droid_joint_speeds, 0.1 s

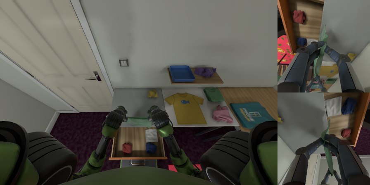R joints -30 -21 141 -19 -78 -146, 359 -90 1065, 10 12 -99, -99 7 -9, 0, tips 0 -7 146, 12 4 147, -12 3 147. L joints -28 -23 142 -18 -77 -147, 357 105 1066, 10 -12 -99, 99 10 9, 0, tips 0 5 147, 12 -6 148, -12 -5 148. Torso joints 765. Base. Head 0 55. Camera 103 0 1760, 57 0 -82, 0 -100 0

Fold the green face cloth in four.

[-0.14, -0.20, -0.07, -0.05, 0.10, 0.22, 1.00, 0.000, 0.000, 0.000, 0.000, 0.000, 0.000, 0.000, 0.000, 0.000, -0.13, -0.22, -0.09, -0.06, 0.14, 0.22, 1.00, 0.000, 0.000, 0.000, 0.000, 0.000, 0.000, 0.000, 0.000, 0.000, 0.000, 0.000, 0.000, 0.00, 0.00, 0.00]
